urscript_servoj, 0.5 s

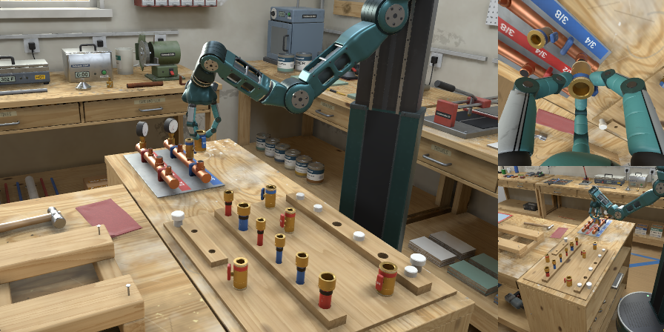R joints 44 43 80 -38 -103 -127, 408 -411 158, 0 0 -100, 39 92 0, 27, tips 0 -21 152, 19 11 151, -19 11 152. Torso joints 727. Base. Camera 1513 369 594, -81 -45 -37, -49 87 3
servoj([0.7695, 0.7495, 1.3988, -0.6672, -1.7994, -2.2110])
rq_move(209)
set_thumb([0.000, -0.021, 0.152])
set_index([0.019, 0.011, 0.151])
set_middle([-0.019, 0.011, 0.152])
set_torso([0.727])
set_base([0.000, 0.000, 0.0000])

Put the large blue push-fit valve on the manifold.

servoj([0.7803, 0.7113, 1.3698, -0.6352, -1.7400, -2.1635])
rq_move(214)
set_thumb([0.000, 0.013, 0.129])
set_index([-0.019, -0.011, 0.119])
set_middle([0.020, -0.014, 0.117])
set_base([0.000, 0.000, -0.0004])
